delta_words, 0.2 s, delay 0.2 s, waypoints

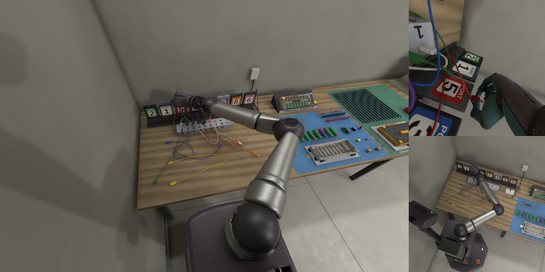R -142 593 725, -28 34 90, -96 -4 -28, 2, tips 17 35 106, 18 58 108, 7 46 63, -10 43 55, -22 42 51. Base. Camera 762, 0 79 61, 100 0 0

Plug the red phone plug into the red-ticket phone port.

R right 3 down 3 away 1 cw 6 close 2t504523485i505480485m500500500r500500500l500500500 B499500500
